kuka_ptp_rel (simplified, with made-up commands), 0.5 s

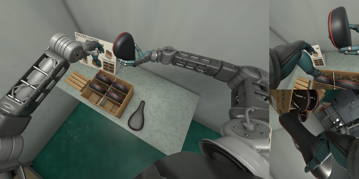R joints 33 67 -49 108 -16 25 -28, 583 -196 456, 90 41 16, -35 89 -30, 96, tips 15 -14 122, 21 109 123, 5 110 124, -13 110 121. L joints 82 20 -78 84 63 -61 38, 622 -52 453, -1 -13 -99, -87 49 -6, 74, tips 15 -2 125, 24 -91 126, 7 -91 125, -10 -40 66. Torso joints 458. Base. Head -30 68. Camera 209 -29 896, 32 -19 -93, -50 -86 0

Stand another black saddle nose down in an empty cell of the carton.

R: PTP_REL {A1 -0.05, A2 -0.04, A3 0.06, A4 0.00, A5 -0.08, A6 0.00, A7 0.05}
R: GRIP(93.3)
L: PTP_REL {A1 6.26, A2 -6.83, A3 3.25, A4 -1.68, A5 -1.96, A6 -13.71, A7 22.65}
L: GRIP(74.1)
